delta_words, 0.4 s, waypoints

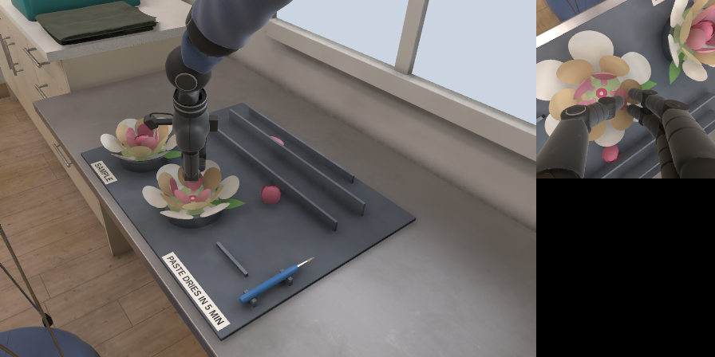R -143 545 764, -8 96 26, -7 -27 96, 5, tips 0 -14 177, 15 13 178, -15 13 178. Base. Camera 634, 2 60 80, 100 -3 0

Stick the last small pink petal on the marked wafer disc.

R left 3 up 15 open 5t500496500i500504500m500504500 B500500500
